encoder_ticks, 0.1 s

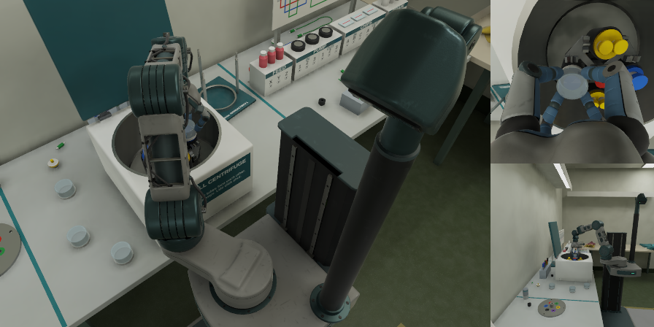R joints 69 55 16 101 0 63 -79, -92 -470 224, 0 0 -100, 71 -70 0, 50, tips 0 -34 156, 35 0 157, 0 35 157, -34 0 157. Torso joints 592. Base. Camera 279 302 1053, -39 -51 -77, -78 62 -1
2830,2677,2233,3196,2046,2761,1144,50,0,-34,156,35,0,157,0,35,157,-34,0,157,592,0,0,2048

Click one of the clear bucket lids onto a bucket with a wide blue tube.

2829,2678,2239,3201,2046,2751,1144,35,0,-11,146,-1,1,138,0,-3,136,2,1,137,592,0,0,2048
